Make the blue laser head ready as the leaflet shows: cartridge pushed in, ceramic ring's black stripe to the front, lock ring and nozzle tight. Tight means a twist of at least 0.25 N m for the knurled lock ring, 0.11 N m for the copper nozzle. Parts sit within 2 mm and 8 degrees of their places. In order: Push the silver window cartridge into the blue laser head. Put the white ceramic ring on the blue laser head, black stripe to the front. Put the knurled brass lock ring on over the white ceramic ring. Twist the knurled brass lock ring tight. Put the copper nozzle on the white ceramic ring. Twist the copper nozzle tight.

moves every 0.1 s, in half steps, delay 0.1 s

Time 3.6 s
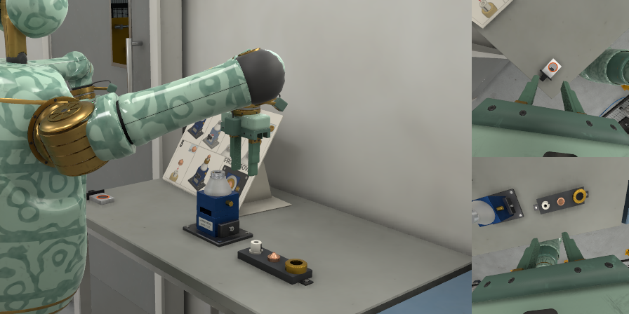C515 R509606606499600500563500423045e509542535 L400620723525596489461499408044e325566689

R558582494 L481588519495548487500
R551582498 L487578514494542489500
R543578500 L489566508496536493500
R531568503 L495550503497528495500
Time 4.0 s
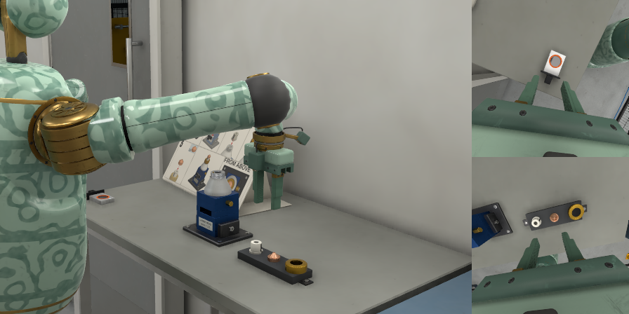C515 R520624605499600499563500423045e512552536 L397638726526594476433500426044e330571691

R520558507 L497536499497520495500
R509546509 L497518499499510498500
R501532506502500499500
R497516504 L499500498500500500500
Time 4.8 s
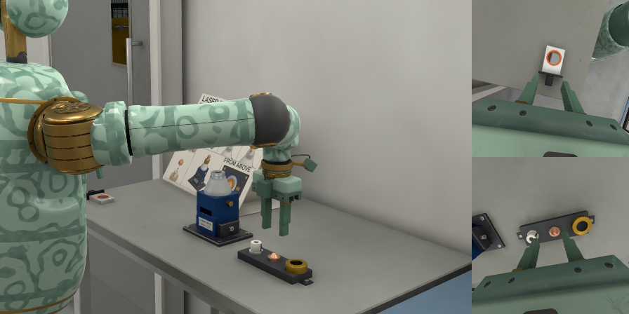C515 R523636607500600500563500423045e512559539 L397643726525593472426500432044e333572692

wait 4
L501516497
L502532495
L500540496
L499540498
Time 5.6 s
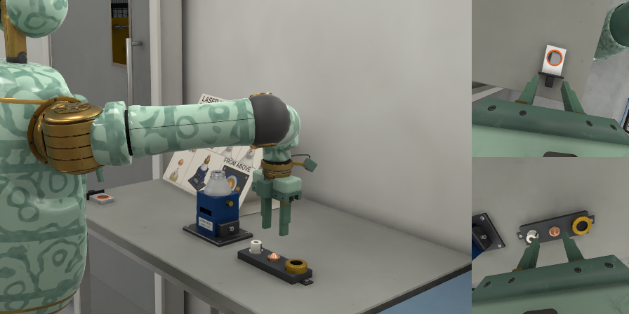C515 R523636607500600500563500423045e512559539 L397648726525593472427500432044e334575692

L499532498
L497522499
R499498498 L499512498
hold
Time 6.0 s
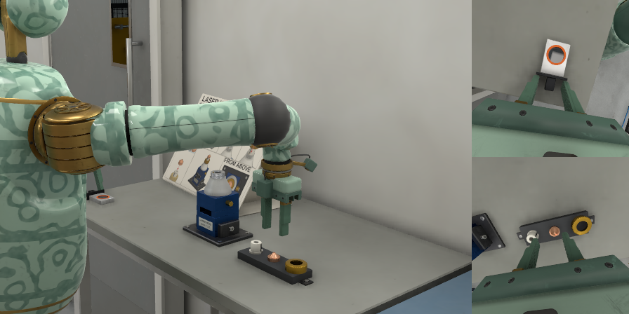C515 R523636607500600500563500423045e512559539 L397654725525593472426500432044e336577692

hold
L500498500501500502460
L500498500501500502460
L500500500500500500460
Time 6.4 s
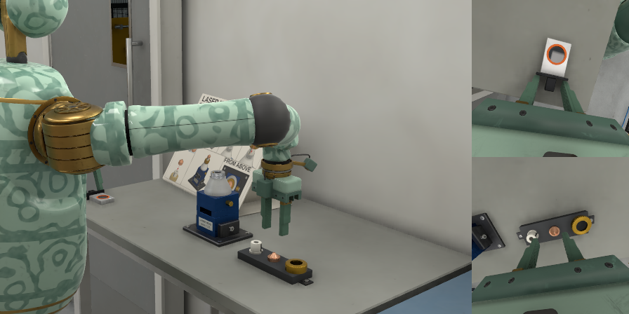C515 R523636607500600500563500423045e512559539 L397654726525593473426500432017e336577692

L500500500500500500482
hold
hold
L506482490
L514464476500496500500
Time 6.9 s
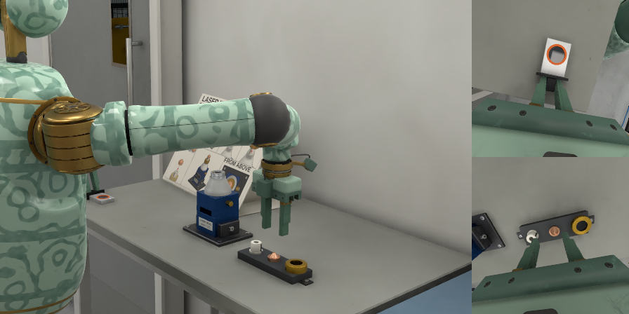C515 R523636607500600500563500423045e512559539 L397654725525593472427499432017e335576692

L528454460499484498500
L540452444499470498500
L550456432500462500500
L557462421499460498500
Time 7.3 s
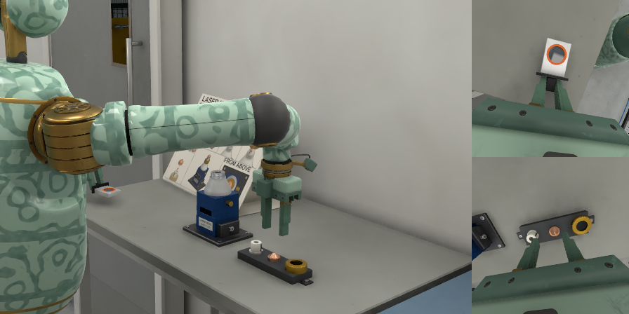C515 R523636607500600500563500423045e512559539 L404645716529593478439500421017e329572690

L563470414499458498500
L562478412497456499500
L562482412497456499500e521494509
L563486414498458501500
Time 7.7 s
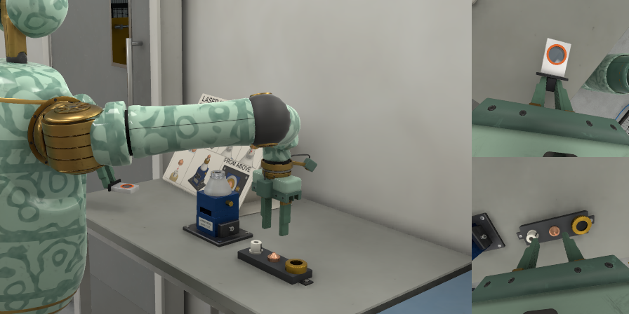C515 R523636607500600500563500423045e512559539 L418639697535593488468500405017e330571691

L563490414500458500500
L562494412499456498500
L560496413497456499500
L560498413497456499500
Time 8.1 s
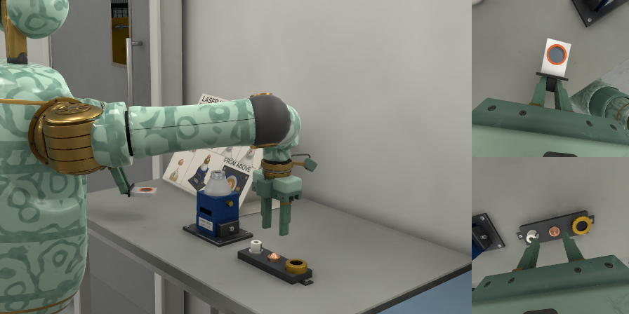C515 R523636607500600500563500423045e512559539 L432637678537593500500500400017e344572695

L560498413500456500500
L560500413500456500500
L560502413500456500500
L558502414500458500500
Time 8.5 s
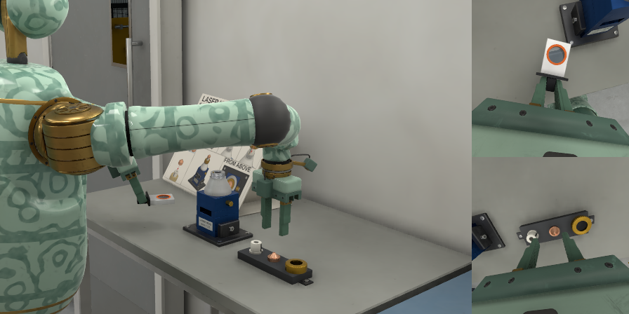C515 R523636607500600500563500423045e512559539 L445637659535593512533500405017e372575694

L556502418499460498500
L550504425499462498500
L543502436502470499500
L535502447500480500500
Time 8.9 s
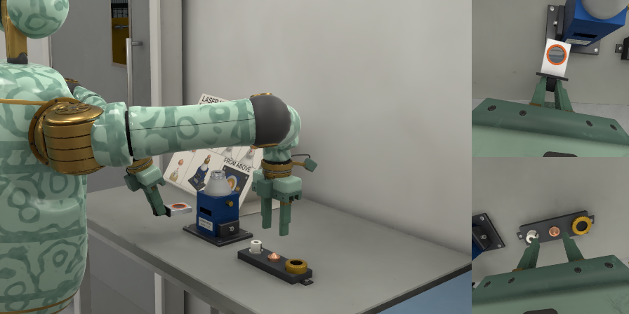C515 R523636607500600500563500423045e512559539 L457638641530593522559500419017e398575684

L526502459
L518502470499498498500
L509500484
hold
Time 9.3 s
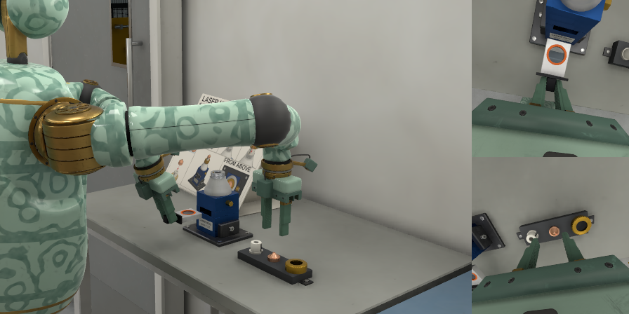C515 R523636607500600500563500423045e512559539 L463639633529593524564500423017e406575679

hold
hold
hold
hold
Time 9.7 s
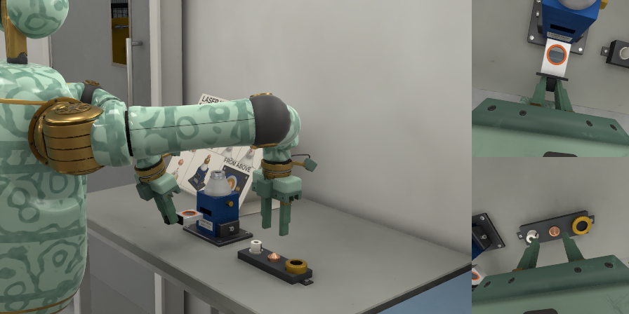C515 R523636607500600500563500423045e512559539 L463639633529593524564500423017e406575679

L503498501
L506498503
L507498505
L507498505
L507498505
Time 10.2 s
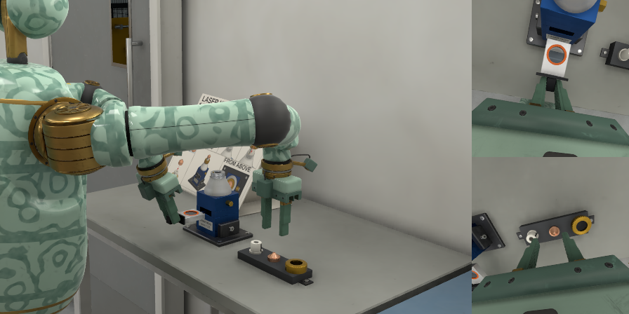C515 R523636607500600500563500423045e512559539 L464639634529593524564500423017e406575679

L507498505
L506498503
L505496504
L506498506
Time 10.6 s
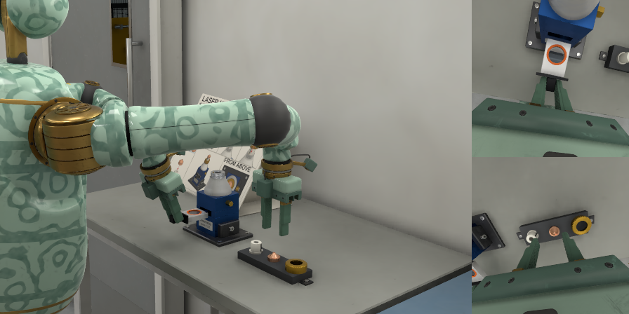C515 R523636607500600500563500423045e512559539 L466639635529593523564500423017e406575679

L508498507
L508498507
L507498505
L505498504
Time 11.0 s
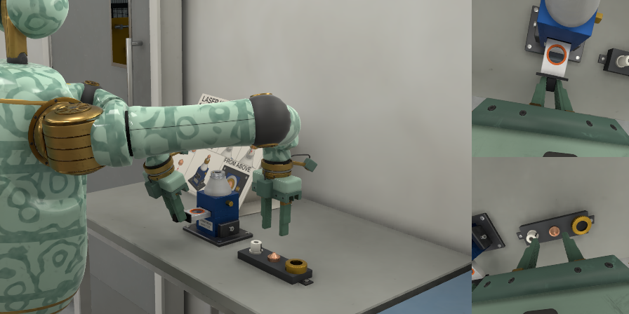C515 R523636607500600500563500423045e512559539 L468639637529593524564500423017e406576679

hold
hold
hold
L509498509
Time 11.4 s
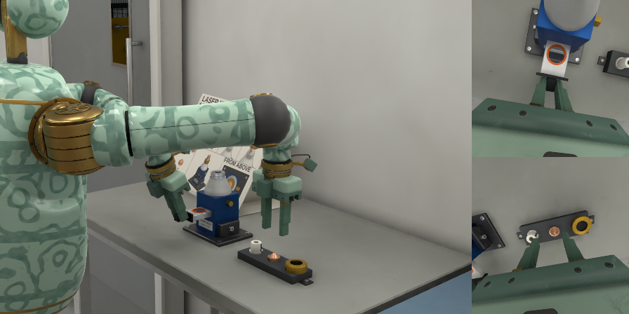C515 R523636607500600500563500423045e512559539 L468639637529593524564500423017e406576679

L521498518
L528498523
L530500527
L532498526
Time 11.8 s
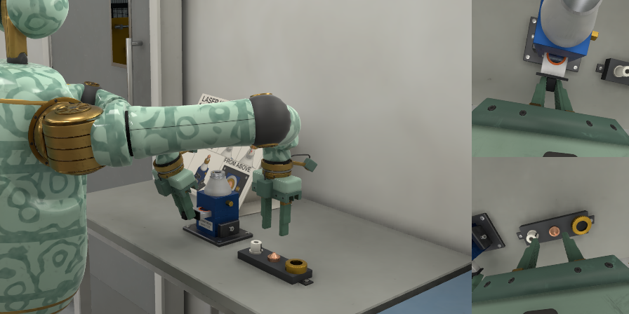C515 R523636607500600500563500423045e512559539 L474639642529593524564500423017e406576678

L529498525
L525498521
L517498514
hold
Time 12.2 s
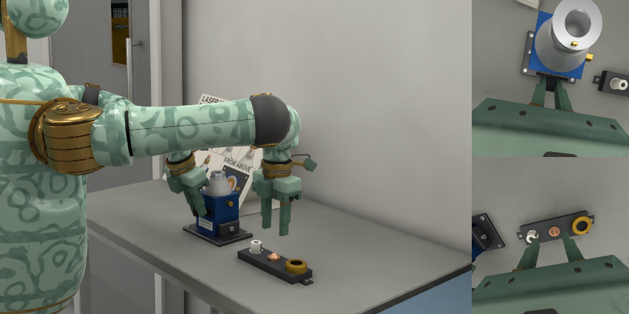C515 R523636607500600500563500423045e512559539 L479639646529593523564500423017e407577678

L501498502
hold
hold
L500498500
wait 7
R490500507 L500500500500500500523
R483502514 L496498497
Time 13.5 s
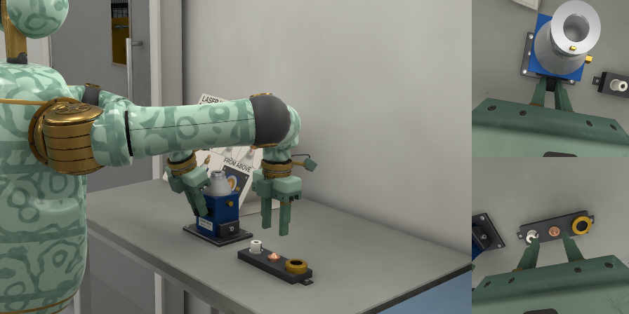C515 R523636607500600500563500423045e512559540 L479639646529593523564500423018e407577678

R479502516 L483498489
R479502516 L466496480
R479504516 L442492481
R481506515 L420488495
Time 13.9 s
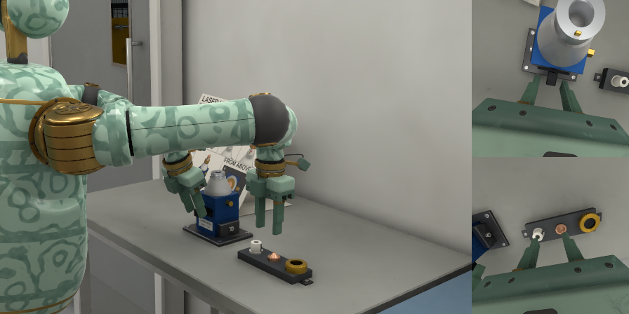C515 R519637611500600500563500423045e511560543 L474638644529593523564500423040e404576680

R480510513 L414486526500498500500
R482514512 L414486551
R485518510 L418488567
R489520508 L422490574
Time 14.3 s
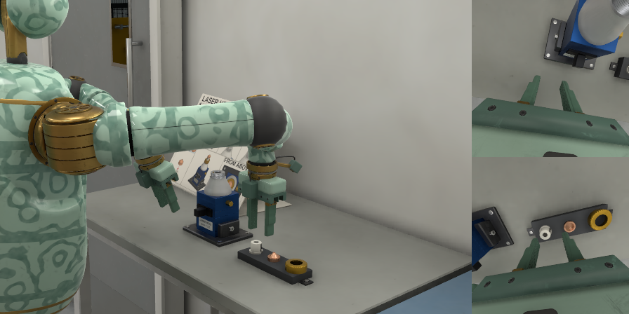C515 R515640614500600500563500423045e510562546 L456635651529593524564499423040e387573690

R492522507 L428490573
R495524503 L433490566
R496524500 L441492555
R498524501 L447492545
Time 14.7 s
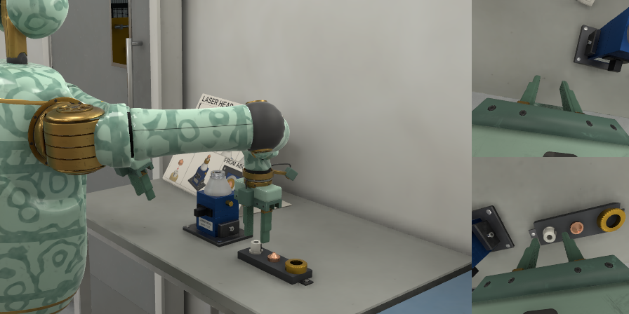C515 R513645615500600500563500423045e510565548 L441633666529593524564500423040e364572696

R500524500 L458494532
R500520500 L468496522
R500512500 L483498511
hold
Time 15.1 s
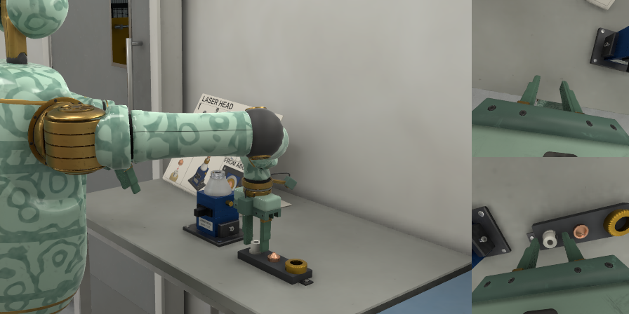C515 R513650615500600500563500423045e510567549 L433632673529593524564500423040e354571696

hold
R499498498500500500474
hold
hold
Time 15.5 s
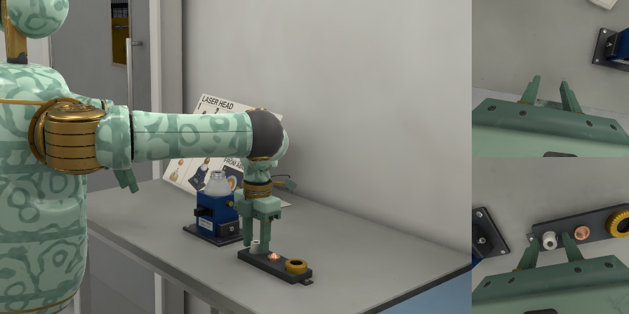C515 R513650615500600500563500423026e510567549 L432632673529593524564500423040e355571696

hold
hold
R498498501500500500492
hold
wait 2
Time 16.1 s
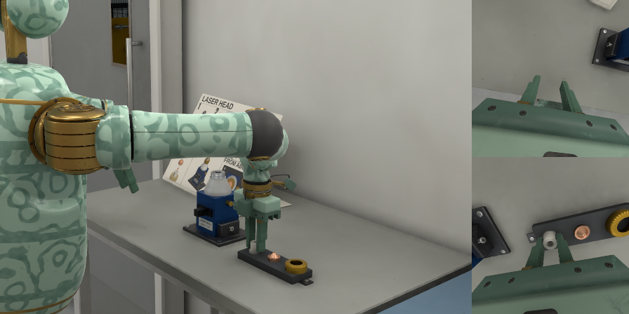C515 R513650615500600500563500423024e510567549 L433632673529593524564500423040e355571696

R499484498500502500500
R499470498500506500500
R500460500500518500500 L497498499
R499452503500532500500
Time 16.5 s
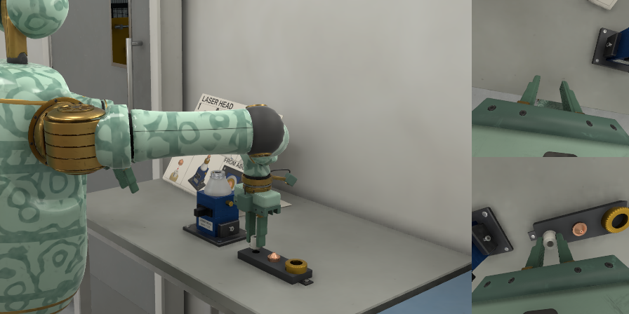C515 R513644615500600500558500419024e510564548 L432632673529593524564500423040e354571696

R495442507500546500500
R492432511500556500500
R488430516500558500500
R485430522500560500500
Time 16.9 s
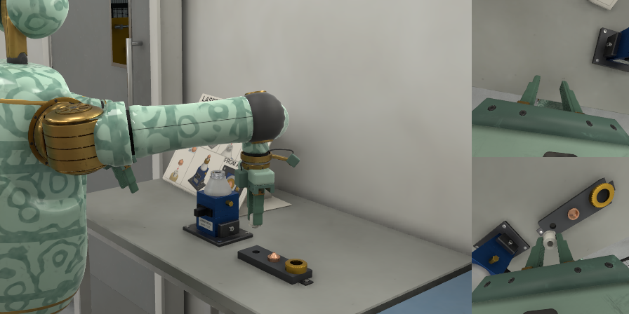C515 R511630618500600500522500402024e510557548 L432632673529593524564500423040e354571696

R480432531500560500500
R477436537500560500500
R474444541500560500500
R472450545500560500500
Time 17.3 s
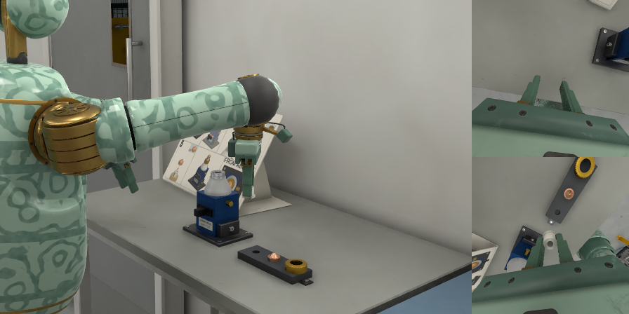C515 R507616626500600500475500403024e506551555 L432632673529593524564500423040e354571696

R468456551500560500500
R467460557500560500500
R463468558500560500500
R462474559502560499500
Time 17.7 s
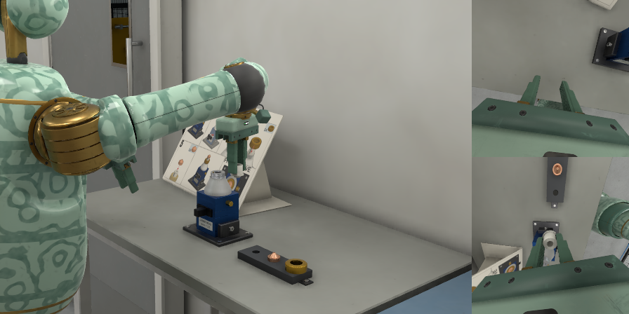C515 R499608638500600499434499425024e499548567 L432632673529593524564500423040e354571696

R463484561502560499500
R463492561502558499500
R468502551502548499500
R475508538502536499500
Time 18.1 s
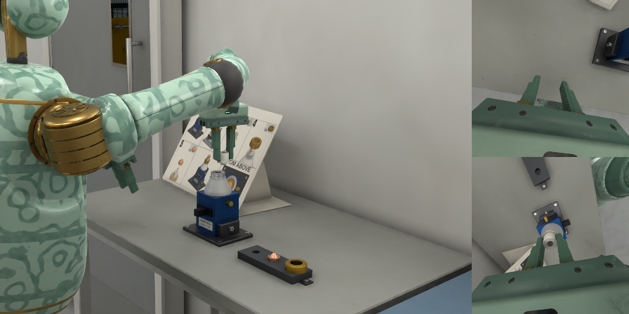C515 R492606651500600499409500459024e489549579 L432632673529593524564500423040e354571696

R484512525502522499500
R491514514
R496510505500502500500
hold
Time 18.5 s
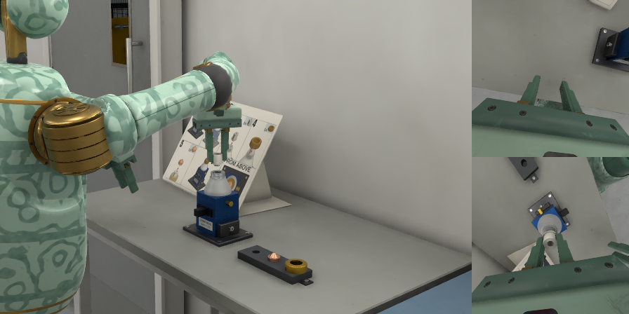C515 R489609655500600500405500469024e486552583 L432632673529593524564500423040e354571696

hold
R500498500
hold
hold
hold
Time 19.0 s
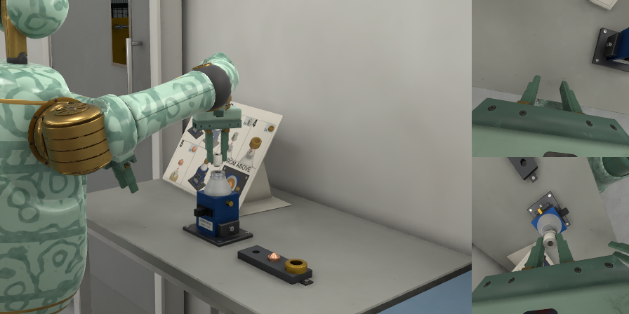C515 R489609655500600500405500469024e486552583 L432632673529593524564500423040e354571696

R502500499
R504504498
R502506499
R502508499
R499508498
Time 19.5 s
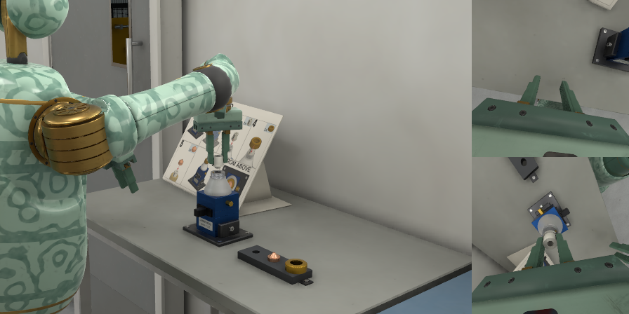C515 R490610655500600500405500469024e486553583 L432632673529593524564500423040e354571696

R499508498
R499508498
R499508498
R500508500
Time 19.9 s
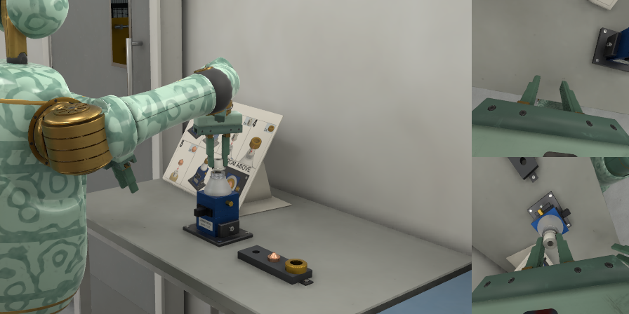C515 R490612655500600500405500469024e486554583 L432632673529593524564500423040e354571696

R500508500
R497508499
R499506498
hold
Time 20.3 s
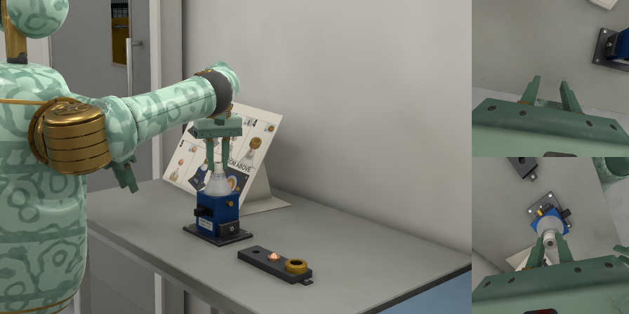C515 R490614655500600500405500469024e487555583 L432632673529593524564500423040e354571696

hold
R500504500500498500515
R500504500500498500514
hold
hold
